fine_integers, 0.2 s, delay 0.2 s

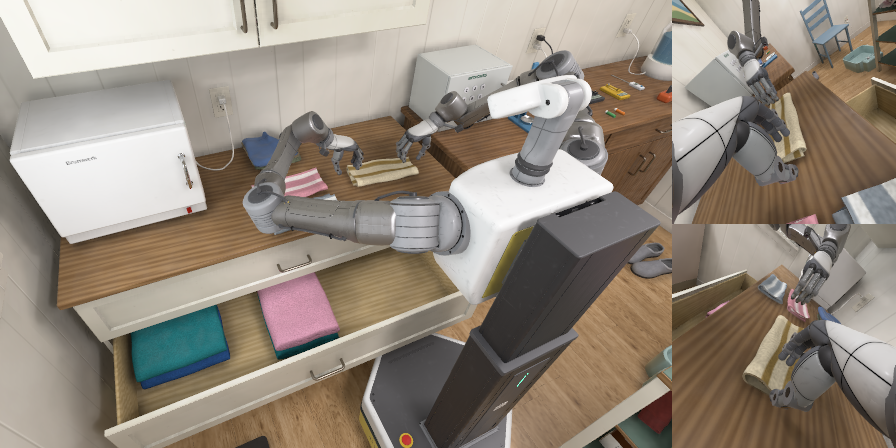R 631 -156 505, 1 14 -99, 12 98 14, 49, tips 13 18 134, 24 83 135, 7 83 135, -11 84 131. L 618 117 543, 0 -14 -99, -3 99 -14, 48, tips 13 -19 134, 25 -83 136, 6 -83 136, -11 -83 132. Base. Camera -358 633 1375, 63 -31 -71, -42 -91 3
63103,-15604,50491,1841,31236,2153,4859,1329,1812,13355,2450,8317,13508,658,8265,13547,-1136,8395,13141,61759,11749,54329,545,-31318,2163,4773,1337,-1895,13424,2484,-8314,13557,647,-8263,13551,-1090,-8326,13166,0,0,0

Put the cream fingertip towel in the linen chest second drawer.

63297,-15578,49646,1844,31224,2151,4840,1331,1825,13417,2432,8290,13570,656,8269,13543,-1133,8397,13137,64495,8064,52233,147,-31339,2247,4791,1297,-1880,13420,2481,-8282,13554,644,-8268,13547,-1087,-8332,13163,-1,11,1
